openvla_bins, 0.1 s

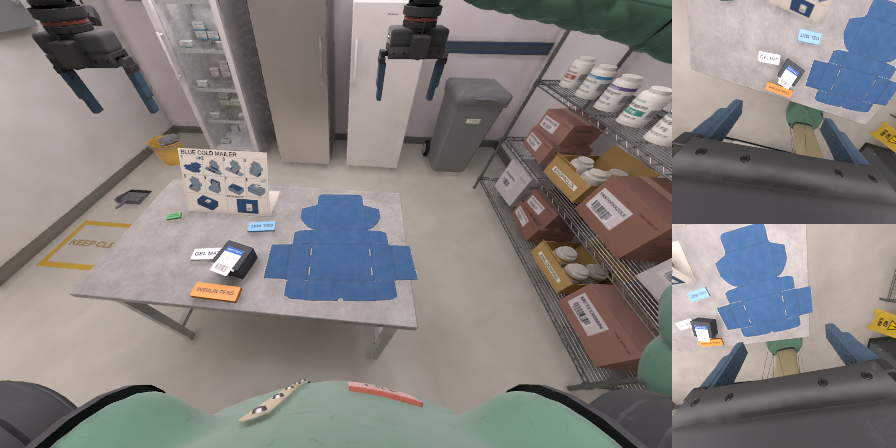R 163 -308 531, 0 66 75, 100 0 0, 110. L -449 -249 473, 0 66 75, 100 0 0, 110. Base. Head 0 49. Camera 813, 0 -65 -76

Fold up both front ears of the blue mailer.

128 128 128 128 128 128 255 128 128 128 128 128 128 255 128 122 128 128 128
